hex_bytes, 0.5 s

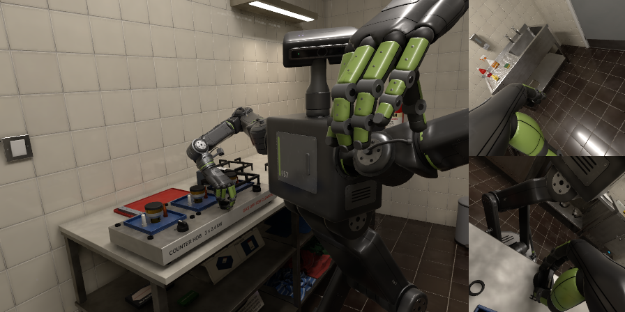R -58 403 1051, 1 100 -1, 76 -1 -65, 25, tips 17 25 124, 24 64 125, 6 65 125, -10 43 56, -22 42 51. L 146 48 311, 0 100 0, 89 0 46, 96, tips 15 12 123, 21 -106 124, 4 -106 125, -13 -107 122, -28 -104 102. Base. Camera 1350, -1 21 98, 100 6 0

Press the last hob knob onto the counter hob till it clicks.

8068088298008008009737DC5E389F8239548518059658678007FA8127FB7F98157F7805801800800800000800800800800800800800800800800800800800800800800800800
